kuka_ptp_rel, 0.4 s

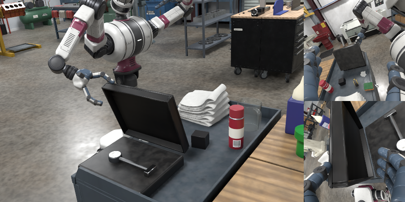R joints 143 21 -68 108 80 -87 -3, 400 -533 329, 70 43 -57, -7 -76 -65, 90, tips 0 -55 144, 23 53 147, 0 53 147, -23 53 147. L joints 142 74 84 127 -16 -43 33, 303 104 629, 10 -97 -20, -90 0 -43, 126, tips 0 76 145, 23 -74 147, 0 -74 147, -23 -74 147. Torso joints 313. Camera 1382 -1406 813, -59 71 -39, 79 61 -8

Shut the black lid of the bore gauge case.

R: PTP_REL {A1 1.84, A2 -3.80, A3 -0.78, A4 3.18, A5 -0.41, A6 0.62, A7 -0.05}
R: GRIP(66.4)
R: SET_thumb({thumb_x 0.0, thumb_y -2.3, thumb_z 1.7})
L: PTP_REL {A1 0.00, A2 0.32, A3 0.03, A4 0.06, A5 0.07, A6 -0.20, A7 -0.09}
